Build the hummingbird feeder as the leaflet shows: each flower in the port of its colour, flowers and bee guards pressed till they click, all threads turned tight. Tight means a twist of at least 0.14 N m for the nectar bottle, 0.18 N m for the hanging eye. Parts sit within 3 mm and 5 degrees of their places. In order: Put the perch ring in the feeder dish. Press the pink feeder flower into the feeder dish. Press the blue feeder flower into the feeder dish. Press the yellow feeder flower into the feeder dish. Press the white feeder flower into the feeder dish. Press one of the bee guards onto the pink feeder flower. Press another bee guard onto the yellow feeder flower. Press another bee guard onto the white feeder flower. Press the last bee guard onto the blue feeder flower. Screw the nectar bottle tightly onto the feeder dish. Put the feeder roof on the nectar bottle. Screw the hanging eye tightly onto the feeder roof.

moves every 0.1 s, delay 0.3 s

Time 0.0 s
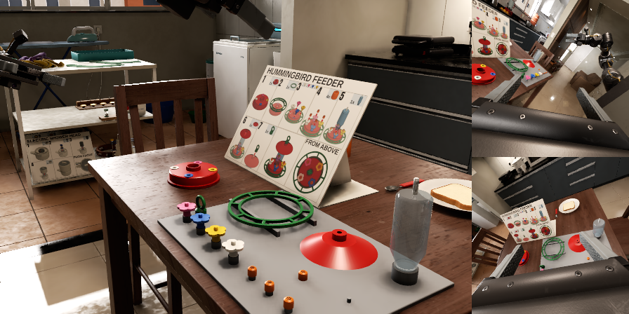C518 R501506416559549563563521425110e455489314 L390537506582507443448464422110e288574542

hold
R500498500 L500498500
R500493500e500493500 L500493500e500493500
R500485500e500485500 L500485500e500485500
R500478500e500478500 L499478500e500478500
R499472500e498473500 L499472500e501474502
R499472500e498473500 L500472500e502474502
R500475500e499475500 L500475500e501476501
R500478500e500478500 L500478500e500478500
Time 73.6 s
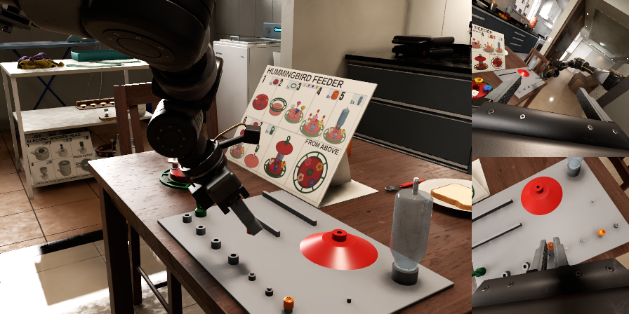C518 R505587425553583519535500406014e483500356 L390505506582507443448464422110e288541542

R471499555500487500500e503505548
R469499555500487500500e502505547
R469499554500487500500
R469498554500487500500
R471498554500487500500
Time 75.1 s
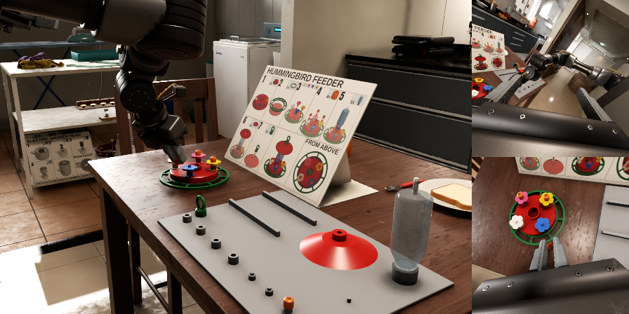C518 R463585510528583548587500450014e474506423 L390505506582507443448464422110e288541542

R491499519501495500500
R496499507
hold
hold
hold
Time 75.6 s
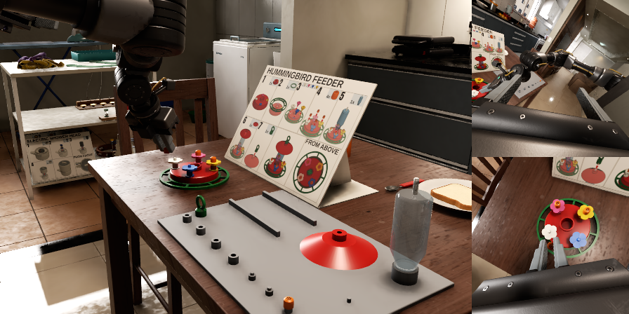C518 R457585522523583551591500459014e467506433 L390505506582507442448464422110e288541542

R505501509
R509503518
R510508522
R508512519
R505514511500500500500
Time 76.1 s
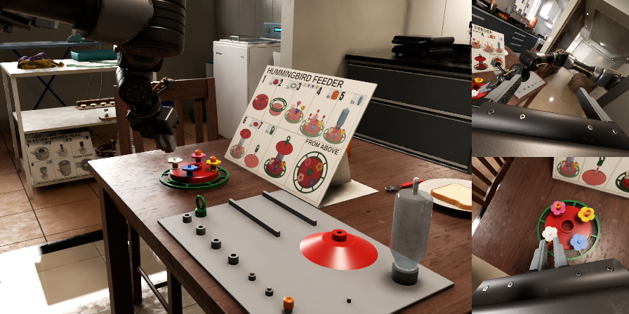C518 R459586526523583551591500459014e466506435 L390505506582507443448464422110e288541542

R502514504
R500512500
R500511499
R500510499
R500511499
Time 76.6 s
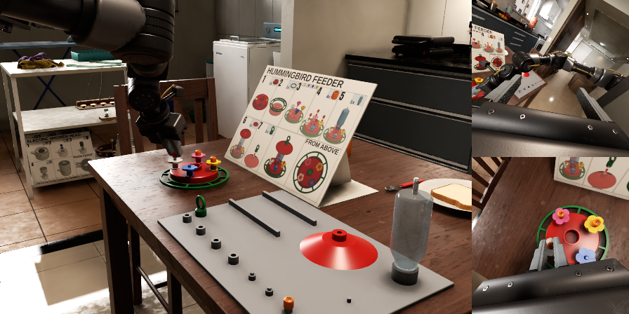C518 R461592530523583551591500459014e461510439 L390505506582507442448464422110e288541542

hold
hold
R501505499
R501501499
R501500499
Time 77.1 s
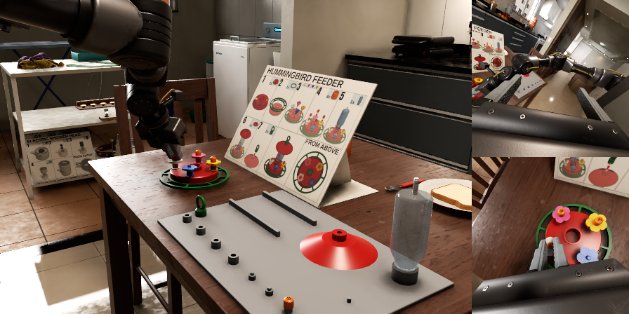C518 R461593530524582552591500458014e461511439 L390505506582507442448464422110e288541542

hold
hold
hold
hold
R500500500499500500512
hold
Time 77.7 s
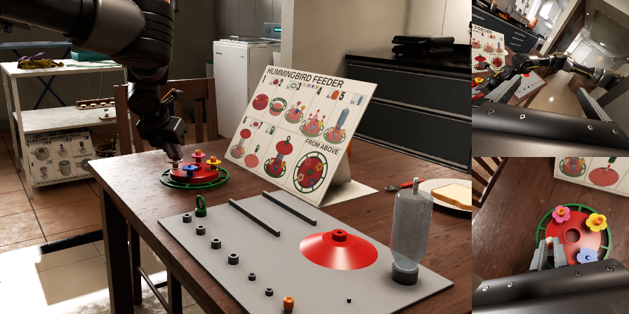C518 R461593530523583551591500459014e461511439 L390505506582507442448464422110e288541542

hold
hold
R500497500
R500487500
R502478496500501500500e508484496
R508478480500504500500e517483485
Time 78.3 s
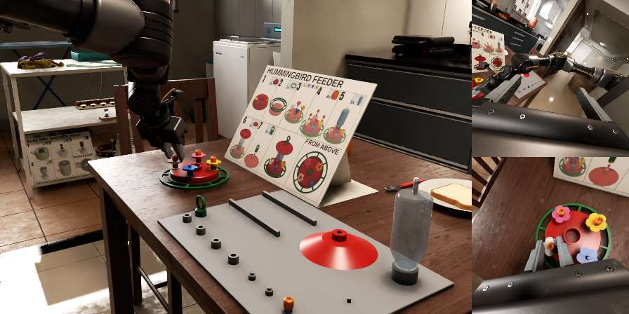C518 R461592530523583551591500459026e461511439 L390505506582507442448464422110e288541542

R515484463500508500500
R520493450500511500500
R523498445500512500500
R524502442500512500500
R524502442500513500500
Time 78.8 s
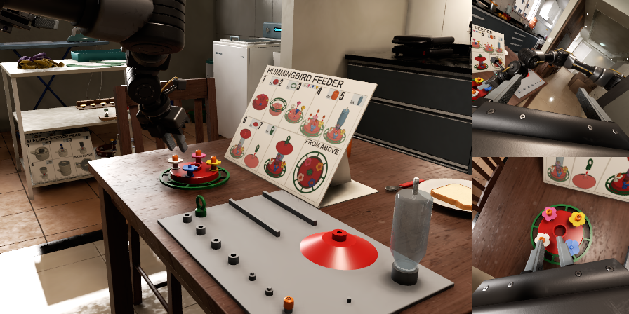C518 R467584515529583548586500449026e470505430 L390505506581507442448464422110e288541541

R523503442500513500500
R523503442499513500500
R523503441499513500500e515497458
R524502441500513500500e513495457
R524502441500513500500
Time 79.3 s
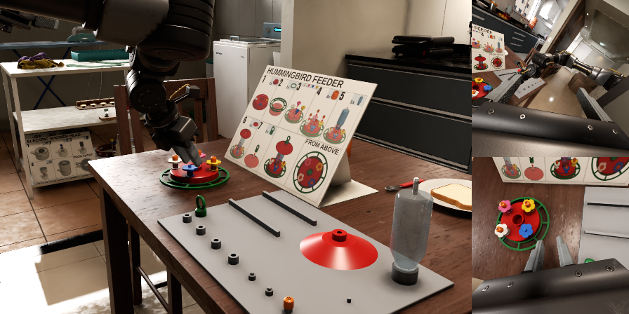C518 R477585490538583542574500433026e480506409 L390505506581507442448464422110e288541541

R525502442499512500500
R526502443499512500500
R527502444500512500500
R528502444500513500500
R529502445500513500500e499492456
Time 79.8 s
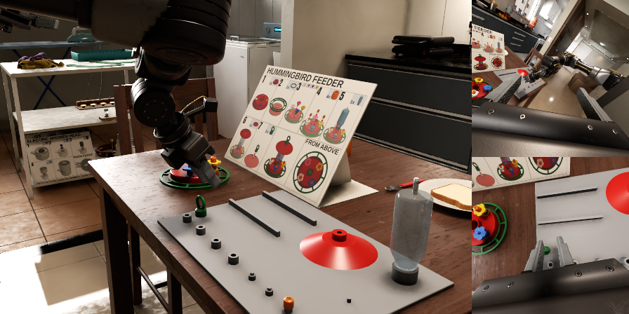C518 R490586461546583533559500419026e485504386 L390505506581507442448464422110e288542542

R528502446500513500500
R526502444499513500500
R523502442499512500500
R521501441500512500500
R518502441500512500500
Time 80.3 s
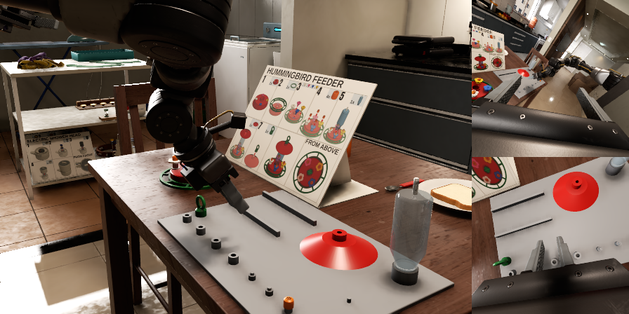C518 R503587433551583522539500408026e485501363 L390505506581507442448464422110e288541542

R516502440500513500500
R515502440500513500500
R515502442500512500500
R513501451500510500500
R510501463500507500500
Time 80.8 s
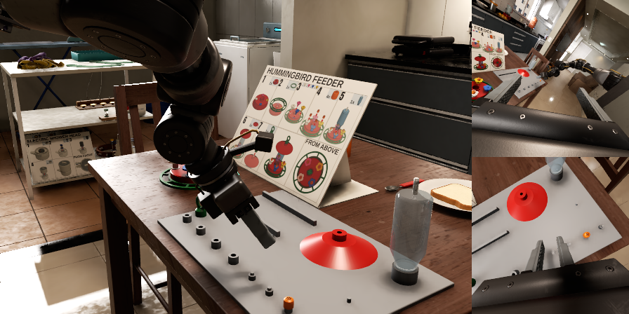C518 R514588401555583509517500401026e479497341 L390505506581507442448464422110e288541542

R505500480500504500500
hold
hold
R500500500
hold
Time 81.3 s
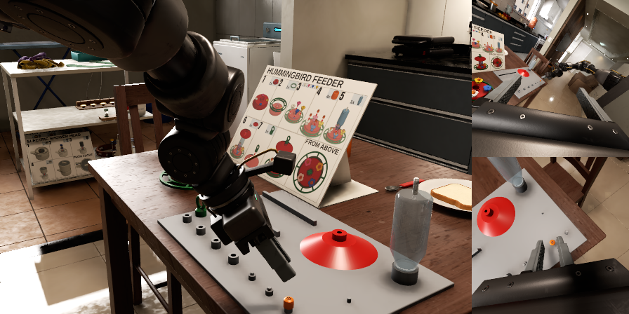C518 R517588388555583505508500400026e474495331 L390505506582507442448464422110e288541542

R503505500
R508512501499500499500
R509521502
R506527502
R502526500e504509509
